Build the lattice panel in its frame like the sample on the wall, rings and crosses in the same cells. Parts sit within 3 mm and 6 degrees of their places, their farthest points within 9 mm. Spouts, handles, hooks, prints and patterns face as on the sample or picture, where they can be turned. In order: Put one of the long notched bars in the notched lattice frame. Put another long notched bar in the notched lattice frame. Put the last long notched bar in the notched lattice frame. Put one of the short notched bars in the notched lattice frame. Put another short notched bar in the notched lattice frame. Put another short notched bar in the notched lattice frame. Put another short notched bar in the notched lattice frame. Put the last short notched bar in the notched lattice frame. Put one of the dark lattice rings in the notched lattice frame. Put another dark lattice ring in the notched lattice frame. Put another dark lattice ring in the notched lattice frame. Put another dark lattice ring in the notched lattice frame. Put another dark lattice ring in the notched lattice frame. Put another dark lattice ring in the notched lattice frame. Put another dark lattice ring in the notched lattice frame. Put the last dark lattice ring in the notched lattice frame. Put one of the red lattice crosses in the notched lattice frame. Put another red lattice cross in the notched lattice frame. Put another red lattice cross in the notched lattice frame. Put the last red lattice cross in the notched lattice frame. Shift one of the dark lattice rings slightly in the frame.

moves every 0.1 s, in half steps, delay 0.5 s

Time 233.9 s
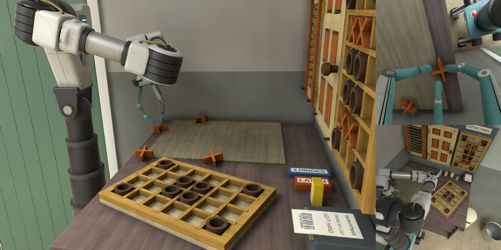C519 R466603562521598497445515582033t500477700i520512700m480511699e479538480

R497506505m504498500
R495500507t500506498i494497498m506497498
Rt500500499i499500500m501500500
Rt500499500
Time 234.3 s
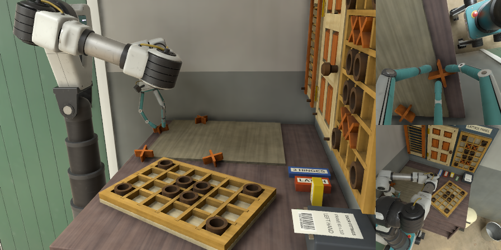C519 R467609562520598496444515582033t500477700i520512700m480511699e478540480

Rt500501501i500500501m501500501
Rt500504500i496498500m504497500
Rt500505500m505497500
Rt500505500i496497500m505497500
